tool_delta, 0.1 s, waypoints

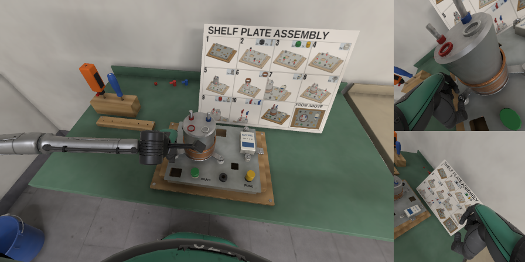R 384 146 272, 0 100 0, -21 0 98, 10, tips 18 29 107, 17 65 108, 6 44 74, -10 40 66, -22 39 59. L -84 493 296, 0 100 0, 0 0 -100, 11, tips 18 -29 107, 18 -65 108, 6 -43 71, -9 -40 63, -21 -39 57. Base. Head 8 48. Camera 557, -1 78 62, 100 1 0

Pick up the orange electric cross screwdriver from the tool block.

R500500500500500500501t500500500i500499500m500500499r500500500l501501499 L500499471502500500492t500495500i501508500m500500502r500500502l500500502 B500500500 E501499
